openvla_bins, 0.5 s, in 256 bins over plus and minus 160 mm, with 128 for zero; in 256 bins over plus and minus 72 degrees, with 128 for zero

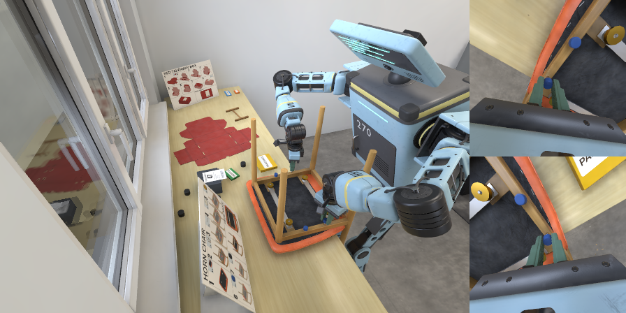R 286 53 1258, 6 77 63, 12 -63 77, 17. L 364 251 1005, 6 78 62, -56 -49 67, 17. Base. Camera 945, -6 -78 -62

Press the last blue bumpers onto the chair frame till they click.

129 137 135 128 128 128 0 129 136 135 128 128 128 0 128 128 128
